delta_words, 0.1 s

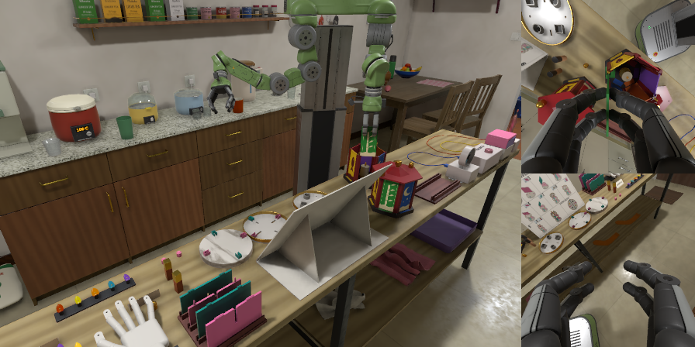R -177 424 1461, 5 71 -70, -98 15 9, 45, tips 18 -30 147, 18 30 147, -18 30 147, -18 -30 147. L 433 460 1245, 6 100 -2, 30 1 95, 0, tips 18 6 146, 18 -7 146, -18 -7 146, -18 7 146. Base. Camera 709, 0 46 89, 100 0 0

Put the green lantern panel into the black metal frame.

R right 0 open 1t500499500i500500500m500500500r500500500 L right 4 down 3 near 1 tipleft 2t500486493i500519490m500520490r500483491 B500500500
